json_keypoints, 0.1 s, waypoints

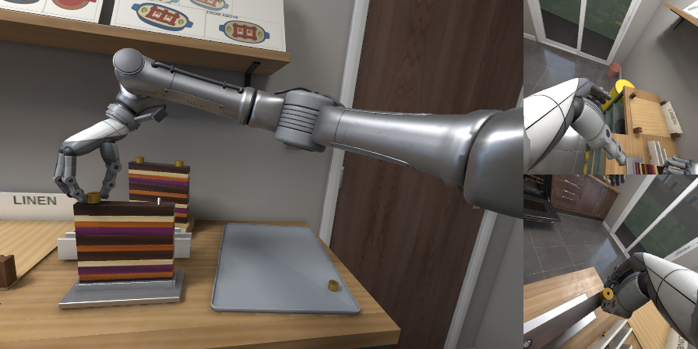R 744 -25 218, -1 0 -100, 2 100 0, 20, tips 15 31 134, 25 68 135, 6 67 135, -11 67 131. L 575 231 370, 64 -49 -59, -36 -87 34, 104, tips 9 10 133, 25 -112 135, 7 -113 135, -11 -113 131. Base. Camera 195 90 386, 66 -72 -21, -72 -69 9
{"right": {"points": [744.7, -24.7, 337.5, 743.6, -44.9, 217.6, 744.5, -5.3, 217.5], "thumb": [15.4, 31.4, 134.1], "index": [25.3, 67.6, 135.1], "middle": [6.4, 66.8, 135.2], "ring": [-11.3, 66.7, 131.3]}, "left": {"points": [498.3, 290.0, 440.1, 553.3, 177.2, 390.4, 597.7, 284.9, 348.9], "thumb": [8.8, 9.9, 133.1], "index": [24.9, -112.5, 134.8], "middle": [6.5, -112.5, 135.3], "ring": [-11.4, -113.3, 131.3]}, "base": [0.0, 0.0, 0.000]}

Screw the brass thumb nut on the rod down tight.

{"right": {"points": [742.7, -27.1, 337.0, 736.3, -35.9, 217.0, 749.0, -19.1, 216.9], "thumb": [17.4, 55.6, 125.2], "index": [23.2, 54.2, 130.3], "middle": [6.4, 62.3, 132.2], "ring": [-11.3, 63.7, 131.3]}, "left": {"points": [497.2, 287.9, 441.7, 552.2, 175.2, 391.9, 596.7, 283.0, 350.7]}, "base": [0.0, 0.1, 0.000]}
